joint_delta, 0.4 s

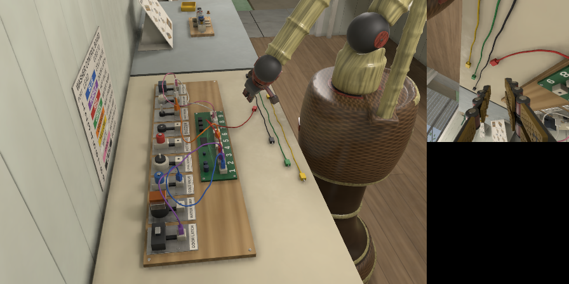R joints -32 -36 96 83 -48 63 109, 389 5 123, 17 -68 -72, 74 57 -36, 27. Torso joints 280. Base. Camera 349 1179 807, 13 -78 -62, -99 -15 -1

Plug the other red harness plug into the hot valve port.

R613531501440592505705500 B500500500
